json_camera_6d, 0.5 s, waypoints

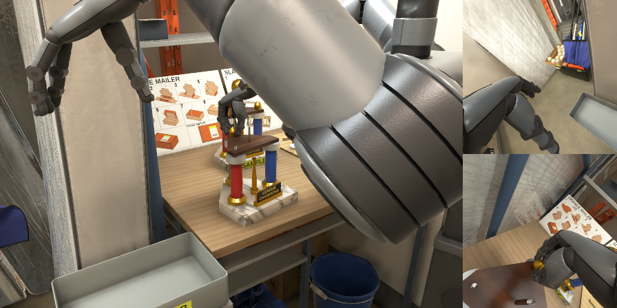R 5 -65 988, 3 92 38, -75 -23 62, 17, tips 17 30 123, 25 64 124, 6 63 125, -14 42 57. L -170 -74 460, 3 92 39, 99 -9 13, 96, tips 17 13 122, 29 -106 123, 6 -107 125, -18 -107 121. Base. Camera 509, -3 -93 -38
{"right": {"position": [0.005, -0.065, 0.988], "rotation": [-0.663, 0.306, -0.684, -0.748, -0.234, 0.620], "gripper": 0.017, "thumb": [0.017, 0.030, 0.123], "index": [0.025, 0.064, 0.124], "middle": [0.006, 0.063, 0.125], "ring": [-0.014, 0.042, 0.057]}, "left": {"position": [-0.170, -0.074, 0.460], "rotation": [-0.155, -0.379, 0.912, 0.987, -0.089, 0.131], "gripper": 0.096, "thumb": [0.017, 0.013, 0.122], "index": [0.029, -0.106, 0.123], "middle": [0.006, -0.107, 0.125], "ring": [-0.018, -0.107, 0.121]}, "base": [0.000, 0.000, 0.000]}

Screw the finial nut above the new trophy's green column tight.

{"right": {"position": [0.004, -0.067, 0.989], "rotation": [-0.993, -0.008, 0.116, 0.110, -0.384, 0.917], "gripper": 0.002, "thumb": [0.018, 0.040, 0.121], "index": [0.025, 0.058, 0.122], "middle": [0.006, 0.056, 0.122], "ring": [-0.013, 0.042, 0.056]}, "left": {"position": [-0.171, -0.074, 0.460], "rotation": [-0.155, -0.379, 0.912, 0.987, -0.090, 0.131], "gripper": 0.096, "thumb": [0.017, 0.013, 0.122], "index": [0.029, -0.106, 0.123], "middle": [0.006, -0.107, 0.125], "ring": [-0.018, -0.107, 0.121]}, "base": [0.000, 0.000, 0.000]}
